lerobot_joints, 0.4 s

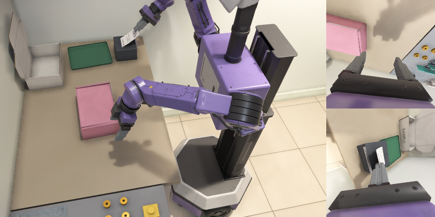R joints 159 -10 -67 136 105 -79 -6, 363 -464 140, 71 12 -69, 69 0 72, 0. L joints 157 29 34 109 -37 -62 70, 529 162 169, 38 -5 -92, -8 99 -9, 80. Torso joints 602. Base. Camera 526 818 1047, -16 -62 -77, -98 20 4
{"right_j1.pos": 159.1, "right_j2.pos": -10.3, "right_j3.pos": -66.7, "right_j4.pos": 136.4, "right_j5.pos": 105.5, "right_j6.pos": -79.2, "right_j7.pos": -6.4, "right_grip.pos": 0, "left_j1.pos": 157.4, "left_j2.pos": 28.9, "left_j3.pos": 34.0, "left_j4.pos": 109.0, "left_j5.pos": -37.0, "left_j6.pos": -61.6, "left_j7.pos": 70.4, "left_grip.pos": 85, "t1.pos": 602.3, "forward.pos": 0.0, "left.pos": 0.0, "turn_left.pos": 0.0}

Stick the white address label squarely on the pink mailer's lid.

{"right_j1.pos": 164.5, "right_j2.pos": -15.1, "right_j3.pos": -57.6, "right_j4.pos": 129.8, "right_j5.pos": 102.4, "right_j6.pos": -87.9, "right_j7.pos": 4.6, "right_grip.pos": 0, "left_j1.pos": 157.3, "left_j2.pos": 28.9, "left_j3.pos": 34.0, "left_j4.pos": 108.9, "left_j5.pos": -37.0, "left_j6.pos": -61.7, "left_j7.pos": 70.3, "left_grip.pos": 85, "t1.pos": 601.7, "forward.pos": 0.0, "left.pos": 0.0, "turn_left.pos": 0.0}
